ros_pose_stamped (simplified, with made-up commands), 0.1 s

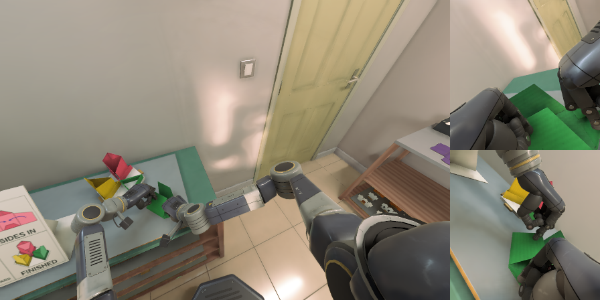R 429 135 26, 16 20 -97, 78 58 25, 0, tips 21 44 81, 17 51 126, 6 44 74, -10 40 66, -22 39 59. L 508 202 53, 21 -27 -94, -76 56 -33, 0, tips 21 -44 80, 17 -49 125, 6 -43 75, -10 -40 66, -22 -39 59. Base. Camera 111 -19 674, 70 -17 -70, -23 -97 0
right_pose: {position: {x: 0.4292, y: 0.1347, z: 0.0257}, orientation: {x: 0.442, y: 0.888, z: 0.126, w: 0.025}}
right_gripper: {position: 0.0000}
right_thumb: {thumb_x: 0.0214, thumb_y: 0.0437, thumb_z: 0.0805}
right_index: {index_x: 0.0166, index_y: 0.0515, index_z: 0.1255}
right_middle: {middle_x: 0.0059, middle_y: 0.0438, middle_z: 0.0744}
right_ring: {ring_x: -0.0101, ring_y: 0.0399, ring_z: 0.0660}
right_little: {little_x: -0.0224, little_y: 0.0391, little_z: 0.0595}
left_pose: {position: {x: 0.5085, y: 0.2017, z: 0.0532}, orientation: {x: -0.438, y: 0.882, z: -0.170, w: 0.034}}
left_gripper: {position: 0.0000}
left_thumb: {thumb_x: 0.0212, thumb_y: -0.0440, thumb_z: 0.0802}
left_index: {index_x: 0.0170, index_y: -0.0491, index_z: 0.1250}
left_middle: {middle_x: 0.0059, middle_y: -0.0434, middle_z: 0.0745}
left_ring: {ring_x: -0.0102, ring_y: -0.0405, ring_z: 0.0659}
left_little: {little_x: -0.0225, little_y: -0.0392, little_z: 0.0592}
base: {forward: 0.0000, left: 0.0000, turn_left: 0.000}

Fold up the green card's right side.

right_pose: {position: {x: 0.4296, y: 0.1335, z: 0.0191}, orientation: {x: 0.443, y: 0.888, z: 0.121, w: 0.024}}
right_thumb: {thumb_x: 0.0214, thumb_y: 0.0441, thumb_z: 0.0807}
right_index: {index_x: 0.0156, index_y: 0.0565, index_z: 0.1265}
right_middle: {middle_x: 0.0059, middle_y: 0.0436, middle_z: 0.0748}
right_ring: {ring_x: -0.0102, ring_y: 0.0398, ring_z: 0.0666}
right_little: {little_x: -0.0223, little_y: 0.0392, little_z: 0.0595}
left_pose: {position: {x: 0.5096, y: 0.2031, z: 0.0515}, orientation: {x: -0.438, y: 0.882, z: -0.171, w: 0.034}}
left_thumb: {thumb_x: 0.0211, thumb_y: -0.0442, thumb_z: 0.0802}
left_index: {index_x: 0.0169, index_y: -0.0483, index_z: 0.1250}
left_middle: {middle_x: 0.0057, middle_y: -0.0438, middle_z: 0.0744}
left_ring: {ring_x: -0.0102, ring_y: -0.0405, ring_z: 0.0658}
